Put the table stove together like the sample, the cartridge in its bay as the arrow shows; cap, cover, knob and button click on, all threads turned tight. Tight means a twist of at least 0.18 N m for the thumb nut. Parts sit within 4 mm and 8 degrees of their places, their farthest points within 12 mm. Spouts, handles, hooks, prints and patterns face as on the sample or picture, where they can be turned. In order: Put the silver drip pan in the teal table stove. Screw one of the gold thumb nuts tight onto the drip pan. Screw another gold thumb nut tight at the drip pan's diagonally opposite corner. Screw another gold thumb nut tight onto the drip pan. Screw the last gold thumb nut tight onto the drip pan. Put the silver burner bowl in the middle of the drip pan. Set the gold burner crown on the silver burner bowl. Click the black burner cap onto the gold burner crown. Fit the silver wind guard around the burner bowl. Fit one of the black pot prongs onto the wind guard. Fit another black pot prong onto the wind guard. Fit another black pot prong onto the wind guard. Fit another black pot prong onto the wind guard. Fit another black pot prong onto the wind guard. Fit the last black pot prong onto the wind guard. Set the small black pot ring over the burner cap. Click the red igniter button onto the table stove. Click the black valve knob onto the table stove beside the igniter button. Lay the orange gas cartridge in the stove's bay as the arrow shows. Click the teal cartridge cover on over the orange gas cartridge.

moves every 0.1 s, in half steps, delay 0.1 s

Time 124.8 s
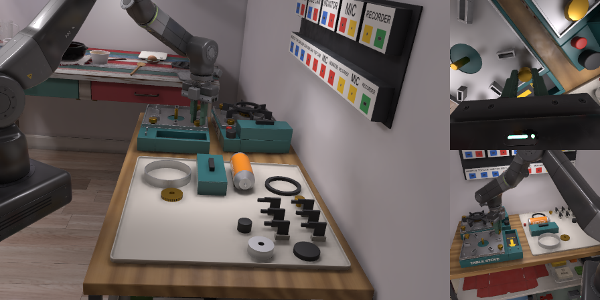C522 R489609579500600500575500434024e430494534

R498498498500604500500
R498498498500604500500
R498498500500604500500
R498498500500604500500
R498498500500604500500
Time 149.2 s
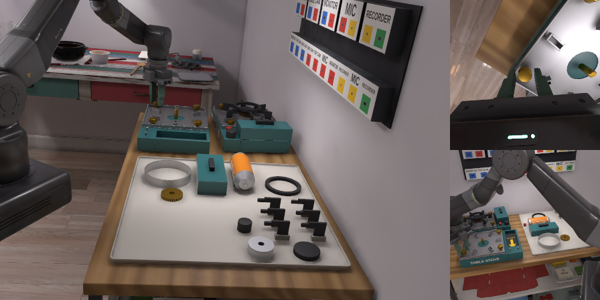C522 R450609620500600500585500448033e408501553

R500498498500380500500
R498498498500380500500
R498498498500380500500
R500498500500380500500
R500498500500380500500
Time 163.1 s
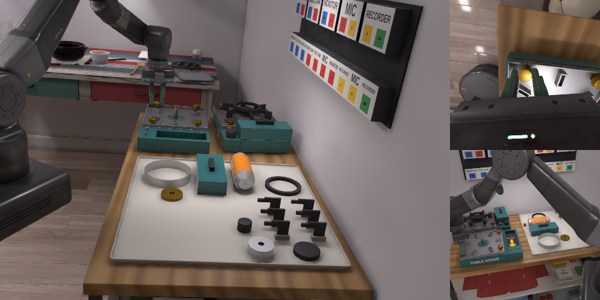C522 R450609620500600500599500513024e408501553

R500500500500604500500
R500500500500604500500
R500500500500604500500
R500500500500604500500
R500500498500606500500
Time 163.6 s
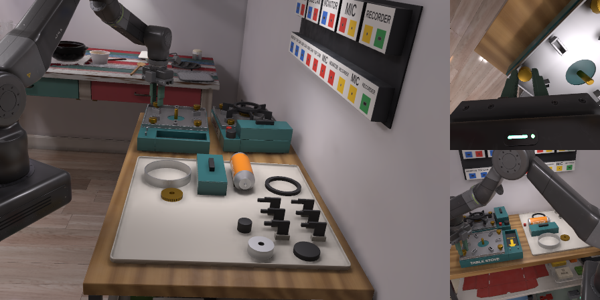C522 R450609620500600500567500426024e408501554

R500500498500606500500
R500500498500604500500
R500500498500604500500
R500500498500604500500
R500500498500604500500
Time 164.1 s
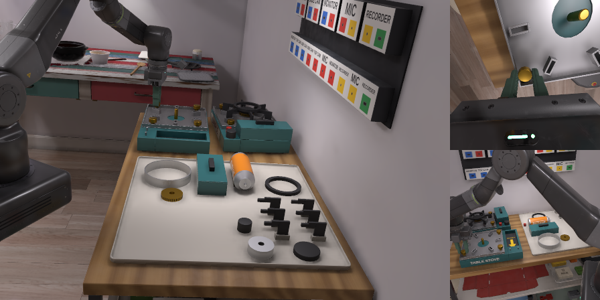C522 R450609620500600500476500403024e408501553

R500500498500604500500
R500500498500596500500
R500500498500586500500
R500500500500582500500
R500500500500580500500
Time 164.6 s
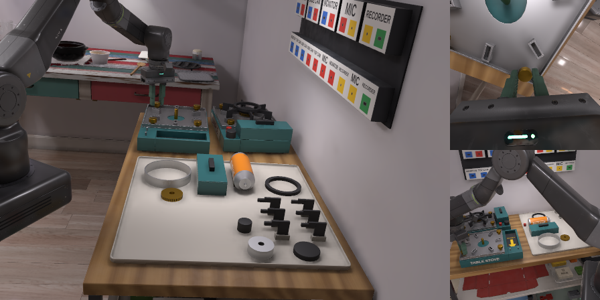C522 R450609620500600500411500455024e408501554

R500500500500580498500
R500500498500574498500
R500498498500548500500
R500498498500520500500
hold
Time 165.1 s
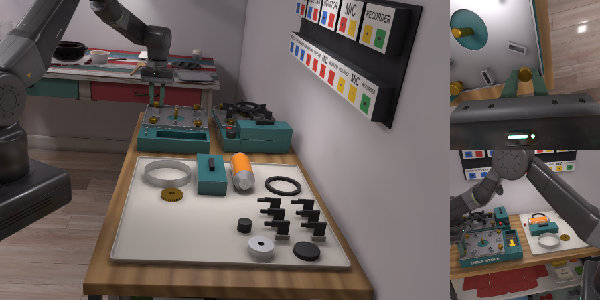C522 R450609620500600499400500509024e408501554

hold
R500498498502502500510
R500498498502502500508
hold
hold
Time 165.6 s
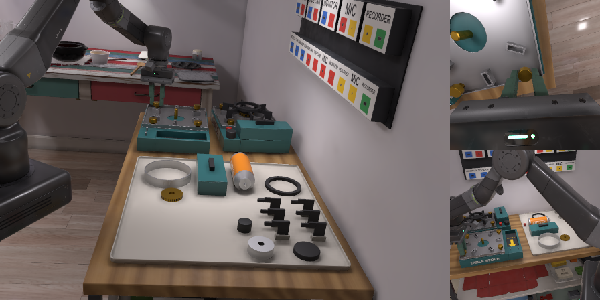C522 R450609620500600500401500510024e408501553

hold
hold
hold
hold
R500482496
R503466490500500500536
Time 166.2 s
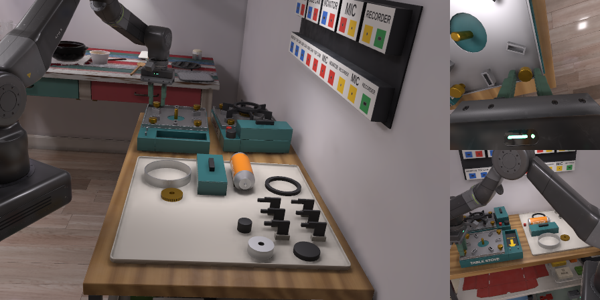C522 R450608620500600500401500511032e408500553

R510464471
R522472445
R536476416
R543480395
R548486383
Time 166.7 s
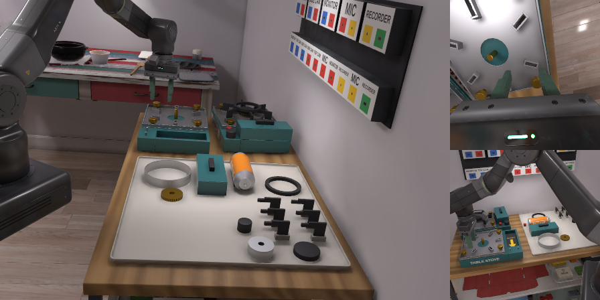C522 R457601603500600500401500511068e411490542

R548490381
R550494381
R550494379
R548496379498498500500
R548498381
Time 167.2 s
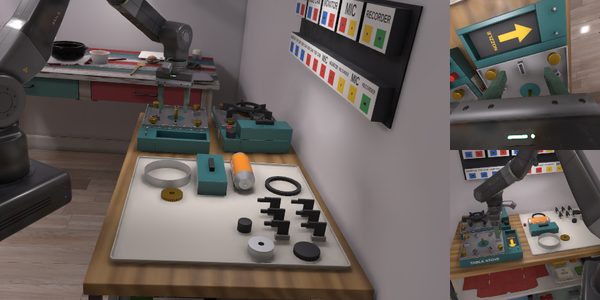C522 R471599571500600500401500510068e417480525

R550502381
R550502379
R548502379
R548502381
R548504381
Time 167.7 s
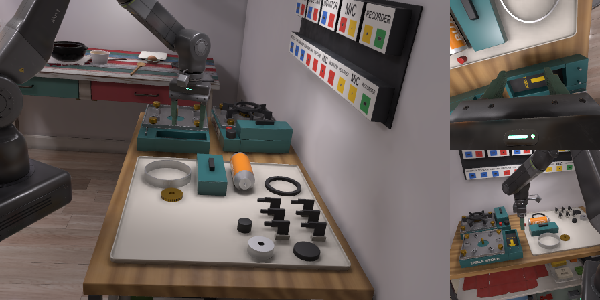C522 R485600539499600500401499510068e425477511

R548504381
R548506381
R548506381
R548506381
R548506381
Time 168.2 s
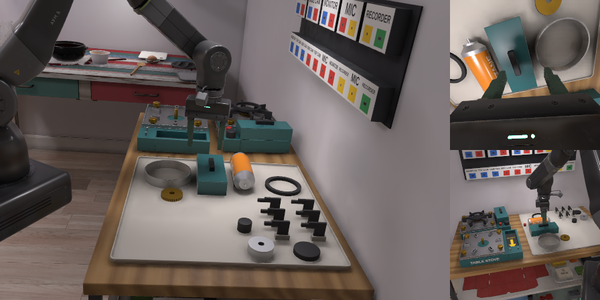C522 R499602507499600500401499510068e435478497

R548508381
R548510383
R548512383
R548512383500498498500
R548512381
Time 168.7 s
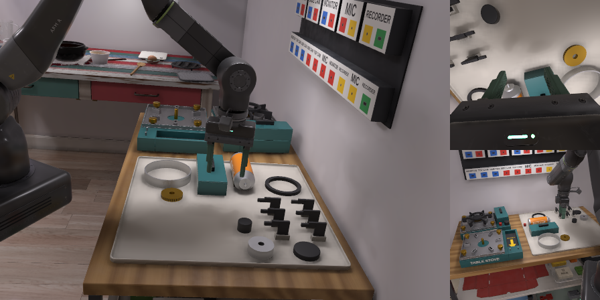C522 R513605475500600501400500509068e446483482

R548514381
R548516383
R548520385
R543522395
R536524410
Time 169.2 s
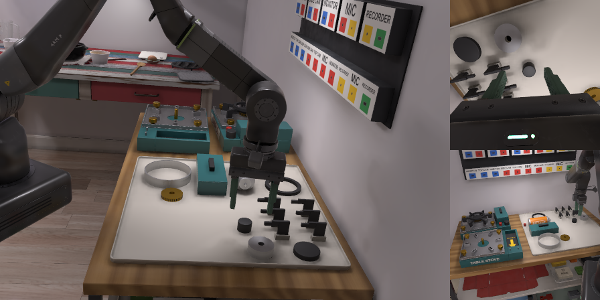C522 R527611444500600501400500509068e458493466

R524522439
R514520465
R505512484
hold
hold
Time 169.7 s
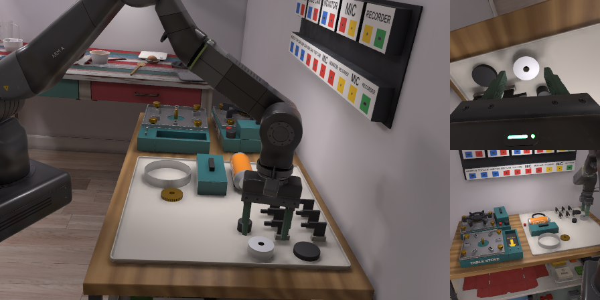C522 R531615435500600501400500509068e462499461

hold
R500498502
hold
R498508502
R496526502
R496538504
R498540502
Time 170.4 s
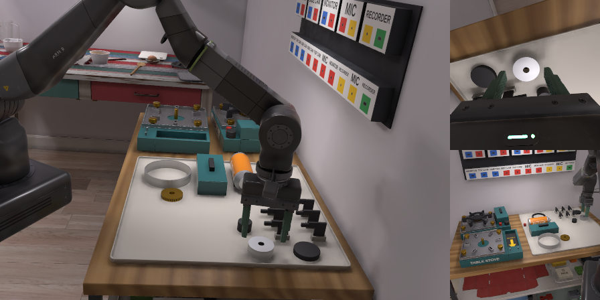C522 R531619435500600500400500509068e464501461

R498528502
R498514500
hold
hold
R498498500500500500460
